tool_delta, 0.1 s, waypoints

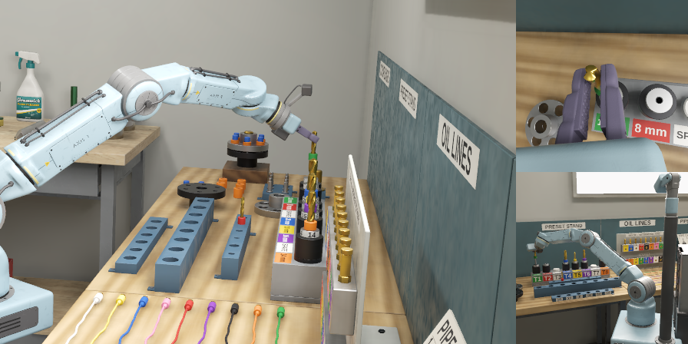R 153 326 2072, 85 50 16, 19 0 -98, 11. Base. Camera 563, 1 20 98, 100 -6 0

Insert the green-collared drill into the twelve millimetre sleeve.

R488500507500500500489 B500500500
